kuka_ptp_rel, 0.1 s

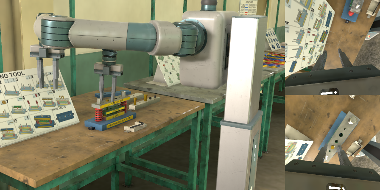R joints 79 13 -87 108 -103 92 -12, 510 36 126, 4 2 -100, -96 -28 -4, 43. L joints 96 51 -92 100 93 -92 -25, 614 323 229, 0 0 -100, -96 -28 0, 49. Torso joints 736. Base. Camera -402 1490 579, 43 -87 -24, -89 -45 3

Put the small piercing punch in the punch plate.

R: PTP_REL {A1 0.17, A2 0.01, A3 0.13, A4 0.10, A5 0.21, A6 0.13, A7 0.08}
R: GRIP(43.4)
